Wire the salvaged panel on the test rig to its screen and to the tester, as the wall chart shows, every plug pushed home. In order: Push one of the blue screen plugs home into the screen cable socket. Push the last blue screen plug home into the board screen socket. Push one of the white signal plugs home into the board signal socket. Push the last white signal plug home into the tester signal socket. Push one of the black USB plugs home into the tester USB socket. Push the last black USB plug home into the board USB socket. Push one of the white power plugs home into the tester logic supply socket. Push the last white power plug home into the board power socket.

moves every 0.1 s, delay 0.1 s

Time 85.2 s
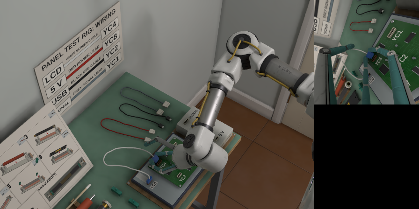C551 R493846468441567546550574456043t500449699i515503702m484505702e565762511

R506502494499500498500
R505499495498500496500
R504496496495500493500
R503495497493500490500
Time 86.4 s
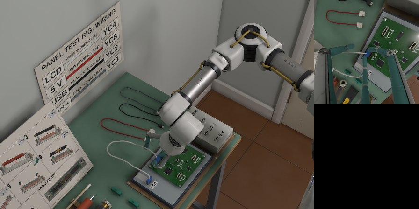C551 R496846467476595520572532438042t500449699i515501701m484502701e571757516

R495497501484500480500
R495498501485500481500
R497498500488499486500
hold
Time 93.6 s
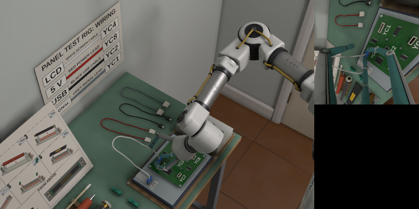C551 R498844464458587525560548436042t500449699i513498700m483504702e575757518

R496499502487500483500
R496499502487500483500
R497500502487500483500
R496500502487500483500
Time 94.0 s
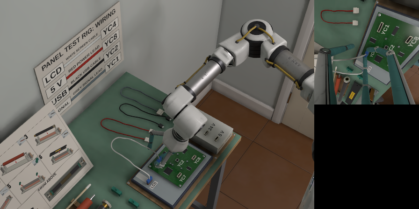C551 R498844465474596513566527430042t500449699i513498700m483503702e576756519

R497500501488500484500
R497500500491500489500
hold
hold
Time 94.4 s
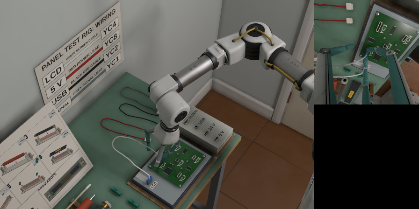C551 R497845465489599501569509428042t500449699i513498700m483505702e575758518

hold
hold
hold
hold
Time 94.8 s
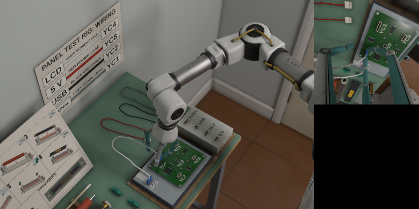C551 R497845465489599500569507428042t500449699i514498700m483505702e575759518

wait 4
R501501498500503499500
R501501498500506500500
R501501498500509500500
R501502498500510500500
R501502498500508500500
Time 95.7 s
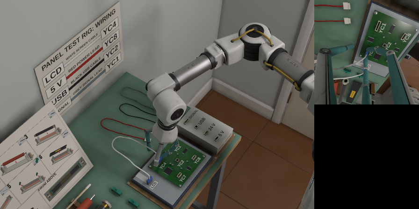C551 R497845465489599500565507424042t500449699i513498700m483505702e575759518

hold
hold
hold
hold
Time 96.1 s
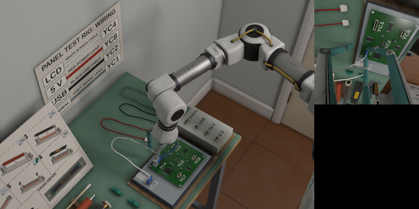C551 R497845465489599501560507421042t500449699i513497700m483506702e574759518

Ri482500493m511497498
Ri476502491m523492491
Ri477503492
Ri480505494m526494490
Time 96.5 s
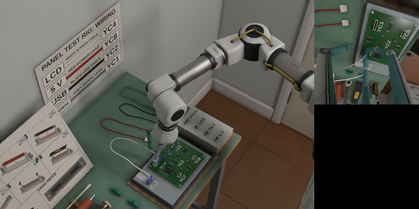C551 R498845465489599501560507420042t500449699i511495698m482504702e574759518

hold
hold
Rm524494492
hold
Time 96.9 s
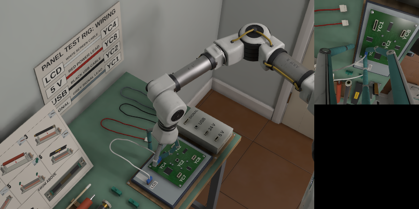C551 R498845465489599501560507421042t500449699i512496698m482504701e574759518

hold
hold
hold
hold
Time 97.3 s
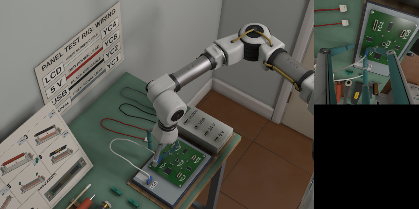C551 R498845465489599501560507421042t500449699i512496698m482504701e574759518

hold
R502500500498502501500
R502500500496503502500
R503501501494504504500
R504501501494504504500
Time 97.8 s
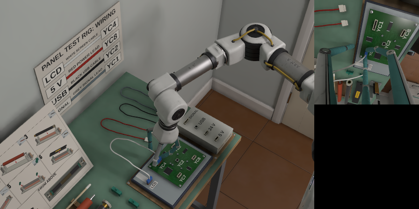C551 R498845465488599498558506419042t500449699i512496698m482504701e577760519

R503501501495504503500
hold
R501501499499501501500
hold
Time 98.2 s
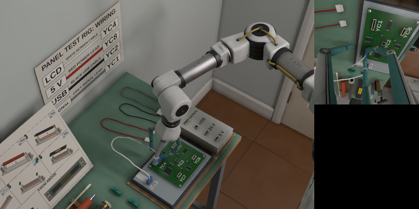C551 R498845465484599494555504417042t500449699i512496697m482504701e580761521

hold
hold
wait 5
R501503499
R501505499
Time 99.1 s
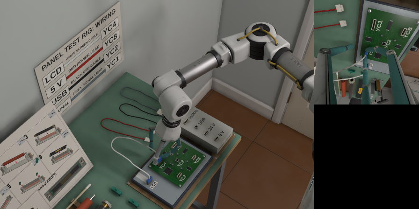C551 R498845465484599495556504417042t500449699i512496697m482504701e580761521

R502507499
R502508499
R502509499
R501510499
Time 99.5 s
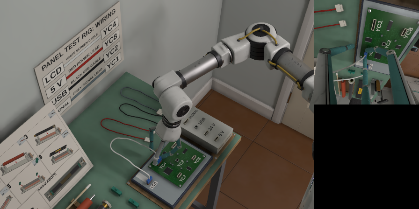C551 R498846465484598495556505417042t500449699i511495696m481504701e580761521

hold
R501508499
hold
hold
hold
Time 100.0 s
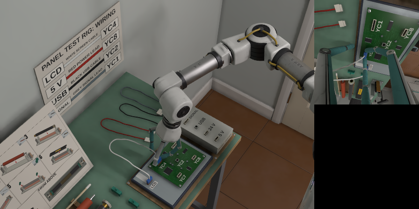C551 R498847465484598495556505417042t500449699i510494695m480504701e580762521

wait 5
R502507498
R503507497
R504507497
R504507496
hold
R503507497
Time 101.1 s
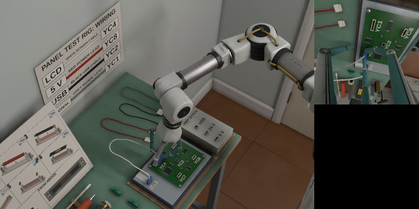C551 R498847465483598495555505417043t500449699i509493695m480503701e581762521

hold
hold
hold
hold
hold
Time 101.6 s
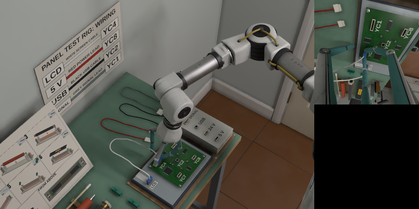C551 R499847465483598495555505417043t500449699i509492694m480503701e581762521

hold
hold
hold
hold
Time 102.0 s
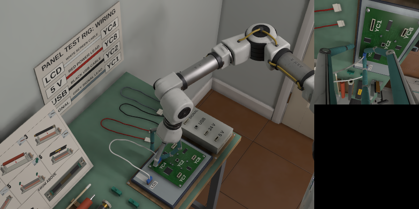C551 R499847465483598495555505417042t500449699i508492694m480503701e581762521

hold
R504506497502500502500
R505506496505500505500
R506507496507500508500
R506507495508500509500e503495502
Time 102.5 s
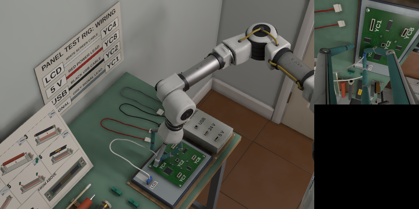C551 R499848465479598498555510417043t500449699i507492694m480503701e581761522

R505507496508500509500
R505507496507500509500
R504506496505500506500
hold
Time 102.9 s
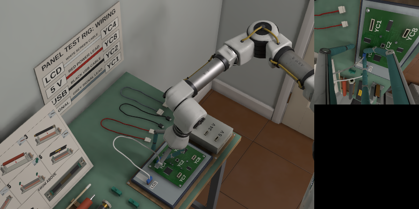C551 R499848464469595506553523418043t500449699i507491693m479503701e582760522

hold
hold
hold
hold
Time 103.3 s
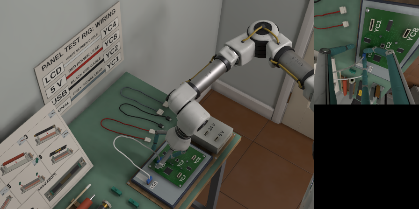C551 R499848464468594507552524418043t500449699i507491693m479503701e582760522

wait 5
R502508499
R502510499
R502511499
hold
hold
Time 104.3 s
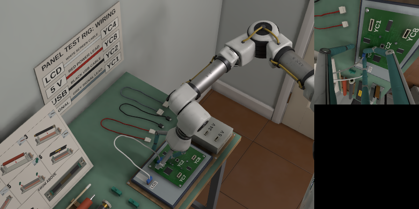C551 R500849464467594507553524418043t500449699i506490693m479503701e582760522

hold
hold
hold
hold
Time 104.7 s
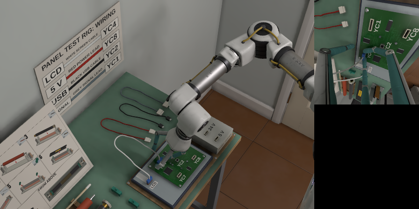C551 R500849464467594507552524418043t500449699i506490693m479503701e582760522

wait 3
R501503499
R501499499
hold
R501499498
Ri484509498m526494492
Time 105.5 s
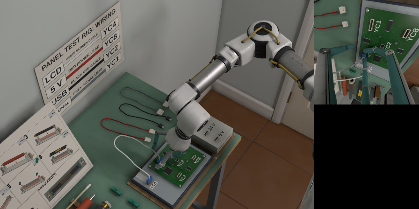C551 R499848464468594507553524418043t500449699i507491694m480504702e582760522

hold
hold
Ri516509501m497502500
Ri514508500m495503500
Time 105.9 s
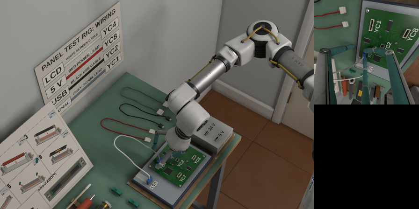C551 R499848464468595507553524418043t500449699i508492694m479504702e582760522

Ri514508499m494504500
Ri516508501m495503500
Ri506509503m501503499
R500499499i500509505m504503499
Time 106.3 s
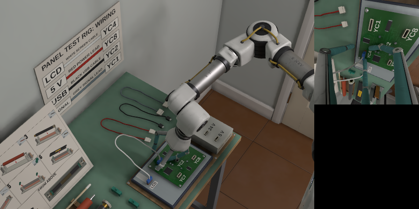C551 R500849464468595507553524418057t500449699i526502694m474508701e582760522

Ri491512505
Ri486515504
Ri487517504m501500499
Ri497516504
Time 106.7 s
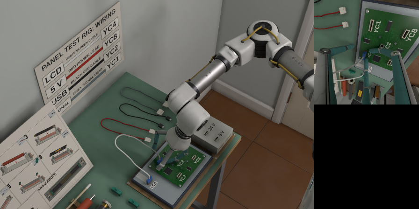C551 R500848465469595507553524418048t500449699i509513698m478511701e582760522

Ri512511505
Ri529504504
Ri533494503
Ri531494502
